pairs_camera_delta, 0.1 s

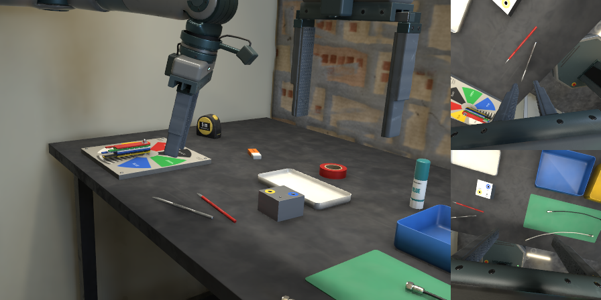R 149 -44 593, -4 96 27, 65 23 -73, 128. L -90 -8 836, -26 90 35, -16 31 -94, 36. Camera 343, 4 -96 -27

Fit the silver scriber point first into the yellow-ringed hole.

R: position x=+0 y=+0 z=+0 | L: position x=+11 y=+29 z=+1 rotation rx=-0.6 ry=+9.9 rz=+5.5
